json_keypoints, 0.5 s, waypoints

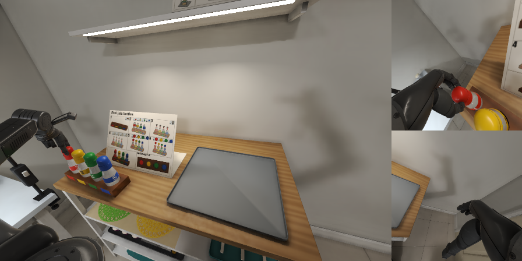R 446 -161 408, 0 0 -100, 100 0 0, 96, tips 15 -12 123, 21 106 124, 4 106 125, -13 107 122, -28 104 102. L 129 877 160, 1 1 -100, -14 -99 -2, 32, tips 14 -23 124, 24 -72 125, 5 -69 124, -10 -43 56, -22 -42 51. Base. Camera 120 55 512, 65 58 -48, 63 -77 -7
{"right": {"points": [445.4, -161.8, 527.8, 387.7, -161.4, 407.7, 503.7, -161.6, 408.0], "thumb": [15.0, -12.1, 123.1], "index": [21.1, 105.7, 124.2], "middle": [4.0, 106.3, 125.3], "ring": [-12.5, 106.7, 121.6], "little": [-28.1, 104.4, 102.2]}, "left": {"points": [127.5, 875.1, 279.6, 125.7, 851.0, 159.2, 132.8, 902.6, 160.0], "thumb": [14.1, -23.2, 124.1], "index": [23.9, -71.5, 125.1], "middle": [5.5, -69.1, 124.5], "ring": [-10.2, -43.3, 55.7], "little": [-22.0, -42.0, 50.6]}, "base": [0.0, 0.0, 0.000]}

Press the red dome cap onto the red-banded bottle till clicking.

{"right": {"points": [446.5, -155.8, 527.8, 388.3, -155.8, 407.9, 504.3, -155.9, 407.7], "thumb": [14.9, -12.0, 123.1]}, "left": {"points": [129.2, 879.6, 293.6, 127.0, 861.3, 173.6, 132.1, 898.0, 173.6], "thumb": [18.3, -55.8, 112.9], "index": [21.5, -54.9, 121.3], "middle": [5.3, -54.3, 119.9], "ring": [-10.3, -43.6, 55.6], "little": [-21.4, -41.6, 50.9]}, "base": [0.1, 0.0, 0.000]}
